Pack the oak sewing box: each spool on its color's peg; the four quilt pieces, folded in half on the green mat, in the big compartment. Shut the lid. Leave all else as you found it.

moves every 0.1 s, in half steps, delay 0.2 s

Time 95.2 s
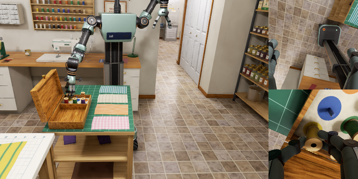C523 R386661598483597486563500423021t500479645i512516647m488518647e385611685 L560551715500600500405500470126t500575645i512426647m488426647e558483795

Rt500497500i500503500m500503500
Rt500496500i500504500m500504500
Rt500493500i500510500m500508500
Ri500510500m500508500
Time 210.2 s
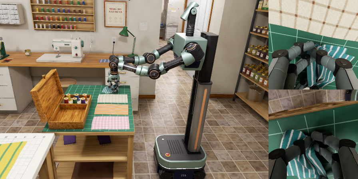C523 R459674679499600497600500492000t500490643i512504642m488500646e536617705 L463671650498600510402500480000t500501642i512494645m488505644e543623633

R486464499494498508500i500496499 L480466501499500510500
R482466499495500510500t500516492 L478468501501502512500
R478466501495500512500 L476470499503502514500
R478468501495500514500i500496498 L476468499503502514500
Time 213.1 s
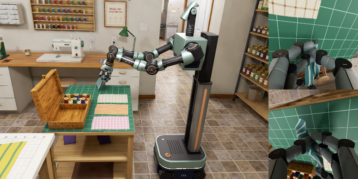C523 R441653678471594484596528491000t500490643i512504642m488500646e534615708 L442652650469594512406471481000t500500642i512494645m488505644e538615632

R534526502507502488500 L534530502495500486500
R536528502507502486500 L536528502495500486500
R536528502507500486500 L538528502495498486500
R536528502507500486500 L536530502495498486500
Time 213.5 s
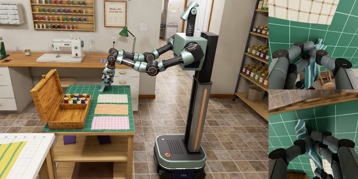C523 R447660679480597488598519492000t500490643i512504642m488500646e535617707 L448659651478597509404480481000t500501642i512494645m488505644e539617633

R534526502505500488500 L536528502495500486500i500512494
R534526502507500486500 L536528502495500486500
R534526502507502486500 L536528502495498486500
R532524502505502488500 L532526502497498488500
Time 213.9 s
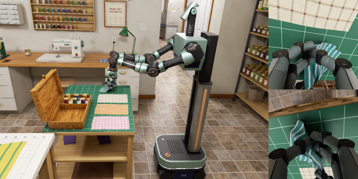C523 R454666679489599493599510492000t500490643i512504642m488500646e537619705 L456666651488599505402489481000t500501642i512494645m488505644e541619635

R528522502505500490500 L528522502497500490500
R520514501504500494500 L520514501496500492500
R514508501502500496500 L514508501
hold
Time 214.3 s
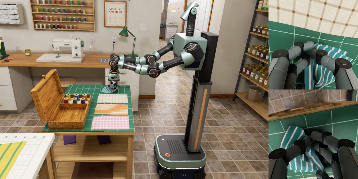C523 R461672680498600497600502491000t500490643i512504642m488500646e538620705 L462672651497600502402498481000t500501642i512494645m488505644e542621636

hold
L504498500
hold
hold
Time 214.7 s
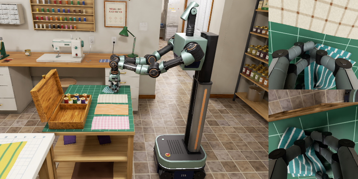C523 R462673680500600498600500491000t500490643i512504642m488500646e539620704 L464673651499600501402500481000t500501642i512494645m488505644e543621636

R504500500
hold
R504502500
R502502500
R504502500
R504502500
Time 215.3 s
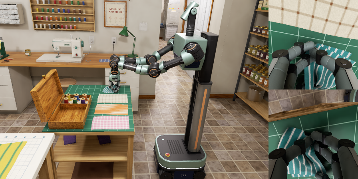C523 R462674680500600498600500492000t500490643i512504642m488500646e539621704 L464673651499600501402500481000t500501642i512494645m488505644e543621636

R504502500
hold
hold
Ri500497498m500484492
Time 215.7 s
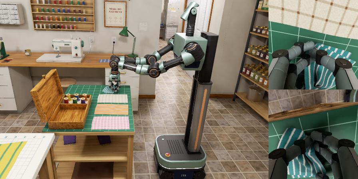C523 R462674680500600498600500491000t500490643i512504642m488500646e539621704 L464673651499600501402500481000t500501642i512494645m488505644e543621636

Rt500507496i500504501m500495496
Rt500491501i500517504m500513500
Rt500480502i500525504m500527501
Rt500477503i500522503m500526501
Rt500479502i500516501m500523500
Rt500484501i500511501m500520499
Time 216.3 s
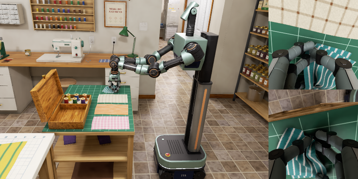C523 R462674679500600498600500491012t500484643i512516645m488510646e539620704 L464673651499600501402500481000t500501642i512494645m488505644e543621636

Rt500488500i500508500m500507500
Rm500500501
Rt500497501i500506501m500496501
Rt500500501
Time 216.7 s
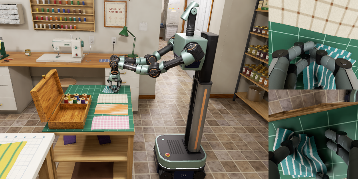C523 R462674679500600498600500492052t500463645i512530646m488535646e539620704 L464673651499600501402500481000t500501642i512494645m488505644e543621636

Rt500502501i500503501m500496500
Rt500504500i500501501
Rt500505500m500498500
R504498502t500505500i500499501m500499500
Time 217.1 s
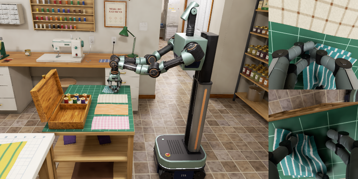C523 R462674679500600498600500492054t500461646i512534646m488531647e538620704 L464673651499600501402500481000t500501642i512494645m488505644e543621636

R504486502t500505500m500501500
R504476502t500504500i500498500m500501500
R504468500i500497500
R504474500i500497499
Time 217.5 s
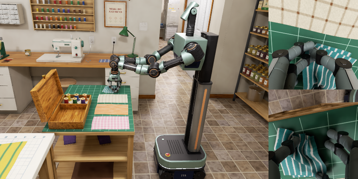C523 R462673680500600498600500491048t500466646i512534647m488530647e538620704 L464673651499600501402500480000t500501642i512494645m488505644e543621636

hold
hold
R504498500
hold
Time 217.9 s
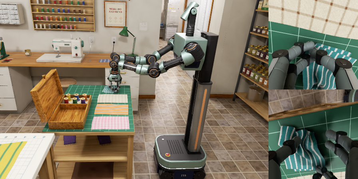C523 R462669680500600498600500492045t500468646i512531647m488530647e538620704 L464673651499600501402500481000t500501642i512494645m488505644e543621636

hold
R502498500t500509500i500492500m500492500
R502498498t500513500i500488500m500488500
R500496496i500488500m500488500
R500496494498500500500t500504498i500497499m500497499
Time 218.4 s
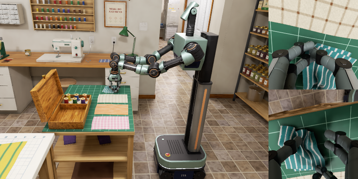C523 R462669679500600498600500492037t500473646i512527647m488527647e538620704 L464673651499600501402500481000t500501642i512494645m488505644e543621636

R500496494t500511496i500492498m500492498
R500498494498500500500t500503499i500498499m500498499
Rt500508498i500494499m500493499
R500496498t500511496i500491497m500490497
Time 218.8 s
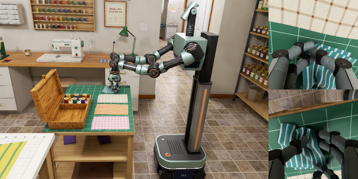C523 R462669678500600497600500491016t500485644i512517645m488517646e538619704 L464673651499600501402500481000t500501642i512494645m488505644e543621636

Rt500499501i500501501m500500501
Rt500492503m500504502
hold
R504498500
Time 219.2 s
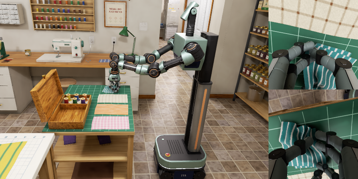C523 R461668678500600497600500491006t500490643i512513645m488512645e537617704 L464673651499600501402500481000t500501642i512494645m488505644e543621636

hold
R504500500
R504502500
R506506502500502500500
R508510506
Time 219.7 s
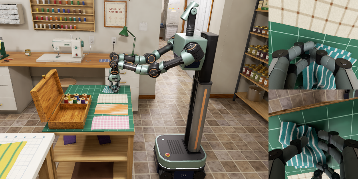C523 R461669678500600497600500491017t500482645i512517646m488516647e537618704 L464673651499600501402500481000t500501642i512494645m488505644e543621636

R508514506502502500500
R506514506502502500500
R506510504
R506506504500502502500
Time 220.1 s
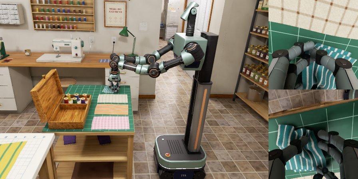C523 R462671678500600497600499490017t500482645i512517646m488516647e538619704 L464673651499600501402500481000t500501642i512494645m488505644e543621636

R504502502
R504500500
hold
hold
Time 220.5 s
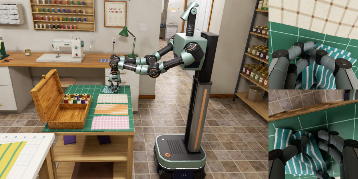C523 R462673679500600497599500489017t500482645i512517646m488516647e539621704 L464673651499600501402500481000t500501642i512494645m488505644e543621636

hold
R502500502
R502502502
R504504500
R504506500
R504506500
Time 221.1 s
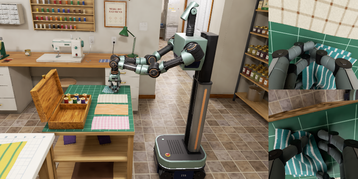C523 R462674679500600498599500489017t500482645i512517646m488516647e539621704 L464673651499600501402500481000t500501642i512494645m488505644e543621636

R504508500
Rm500501500
Ri500501501
R504508500500500498500
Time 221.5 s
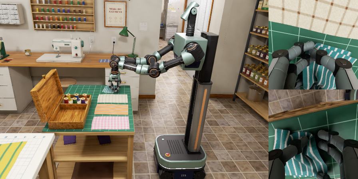C523 R462674679499600498599501489017t500482645i512517646m488516646e539621704 L464673651499600501402500481000t500501642i512494645m488505644e543621636

Rt500500501
hold
R504508500
hold
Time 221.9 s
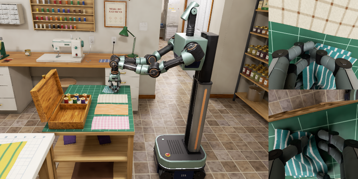C523 R462674679499600498599500489017t500483645i512517646m488517646e539620704 L464673651499600501402500481000t500501642i512494645m488505644e543621636

Ri500500501
Rt500500501m500499500
Rt500505500i500496500m500495500
Ri500495500
Rt500506500m500495500
Rt500507499i500494499m500495500
Rt500507499m500495500
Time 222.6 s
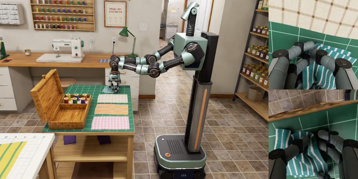C523 R462674679499600498599500489013t500485646i512517647m488513647e538620704 L464673651499600501402500481000t500501642i512494645m488505644e543621636

Rt500507499i500495500m500495500
Ri500496500m500495500
Rt500506499i500496500m500495500
Rt500507499i500495500m500495500
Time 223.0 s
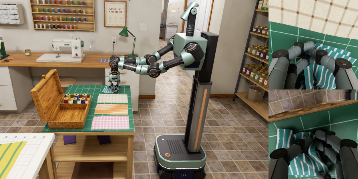C523 R461674679499600498599501489004t500489646i512511647m488508647e538620704 L464673651499600501402500480000t500501642i512494645m488505644e543621636

Ri500495500m500494500
Rt500508499i500495500
Ri500495500
Rt500504498i500494499
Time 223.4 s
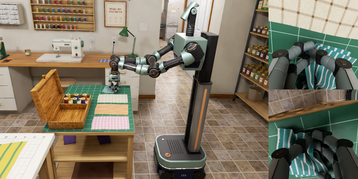C523 R461674679498600498599502489000t500489647i512506647m488504648e539620704 L464673651499600501402500481000t500501642i512494645m488505644e543621636

Rt500513494i500492496m500490495
Rt500521489i500487493m500484492
Rt500527486i500484491m500480489
hold
hold
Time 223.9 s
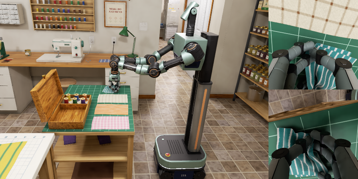C523 R461674679498600498599501489000t500491646i512502646m488503648e539621704 L464673651499600501402500481000t500501642i512494645m488505644e543621636

hold
R510508501 L504496500
R510504501 L502494500
R510498501498500498500 L502488500502500500500
R508490500498498500500 L502482500504500502500
R504480500498498502500 L502480498
R502476500498498502500 L502478498502500502500
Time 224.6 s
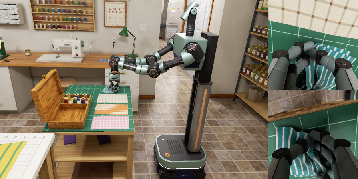C523 R462674679499600497599501489000t500492646i512502646m488503648e539621704 L464672651499600502402500480000t500501642i512494645m488505644e543621636

R502478500498498502500 L500478500502500504500
R500480500498498502500 L502482500
R502484500 L502486500502500502500
R502488500498498500500 L502490500
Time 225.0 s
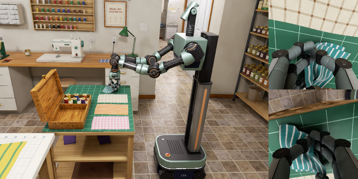C523 R462670679498600496600502490000t500492646i512502646m488503648e539622704 L463668651497600504402498480000t500501642i512494645m488505644e543622636

hold
hold
hold
R500496502500500502500 L500494500
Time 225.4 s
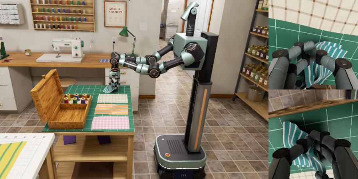C523 R462668679498600494600502492000t500492646i512502646m488503648e539621704 L463667651496600505402497480000t500501642i512494645m488505644e543622636

R496492502500500504500 L496492500502500502500
R490484499498500506500 L490486499502502506500
R486478499496500508500 L486482499504502508500
R480474501495500510500 L480474499503500510500
R476472501495500512500 L476472497503500512500
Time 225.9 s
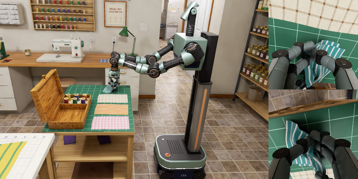C523 R460667679496600494600504492000t500492646i512502646m488503648e539621704 L462665651495600505402496481000t500501642i512494645m488505644e543621636

R476470499495498514500 L474470499503500514500
R476470499495498514500 L474472499503500514500
R476470499495500512500 L476472499503502512500
R474468501495500512500 L476472497503502512500
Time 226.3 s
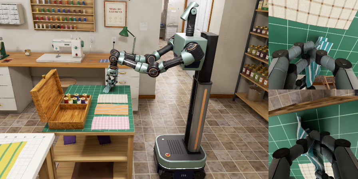C523 R455661679488599490599512492000t500492646i512502646m488503648e538620705 L456660651486599508403488481000t500500642i512494645m488505644e541620635

R474470501495500514500 L476472497503500512500
R476470501495500514500 L476472499503500512500
R476470501495498512500 L476472499503502512500
R476470501495498512500 L476472499505502512500
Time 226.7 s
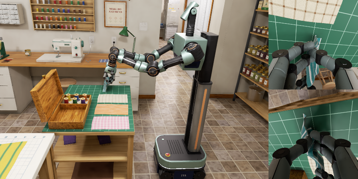C523 R449655678479597487598520492000t500492646i512502646m488503648e536618706 L450655651478597510404480481000t500500642i512494645m488505644e540618634

R476470499495500512500 L474470499505500512500
R476472499495500512500 L476472499503500512500
R478472499495500512500 L478474497503500512500
R484476499495498510500 L482478497501500510500
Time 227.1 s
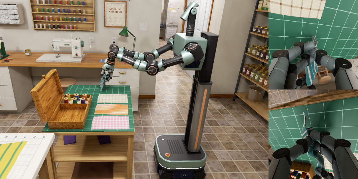C523 R443649678471594484596528492000t500492646i512503646m488503648e535615707 L444649651470594514406472481000t500500642i512494645m488505644e538615632

R488482499498498508500 L488484497502500508500
R494490502 L494490500
R500494502500500502500
R502496500
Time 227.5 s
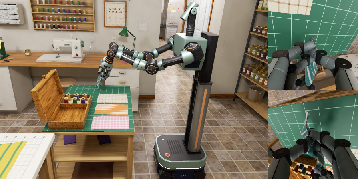C523 R438645678465591481594534492000t500492646i512502646m488503648e533614708 L439645650463592515408466481000t500500642i512494645m488505644e537614631

hold
hold
hold
R506502500 L506502500
R508508500500502498500 L508508500500500498500
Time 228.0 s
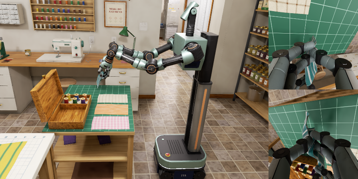C523 R437644678464591481593535492000t500492646i512503646m488503648e533613708 L439644650463591515408466481000t500500642i512494645m488505644e537613631

R510518501502502494500 L510518503498500496500
R512526501504502492500 L514526503496500494500
R516534501504500492500 L518532501496500492500
R522538501505500490500 L522536499497498490500
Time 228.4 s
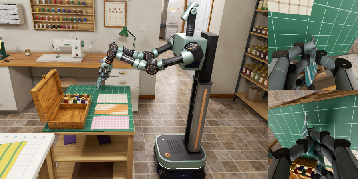C523 R439647678466592482594533491000t500492646i512502646m488503648e533614708 L440647650464592515407467481000t500500642i512494645m488505644e537614631

R526536501505502488500 L526536501497498488500
R528532502505502486500 L530534504495498488500
R532530502507500486500 L532530502495500488500
R536528502507500486500 L534528502495500486500
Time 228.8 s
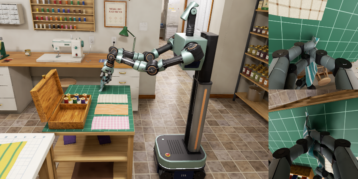C523 R443655678473595485596526491000t500492646i512502646m488503648e534615707 L444655651472595512405474481000t500500642i512494645m488505644e538616632

R536526500507502486500 L534526502495500486500
R536528502507502486500 L536528502495498486500
R536528502507500486500 L536530502495498486500
R536528502505500486500 L536528502495500486500
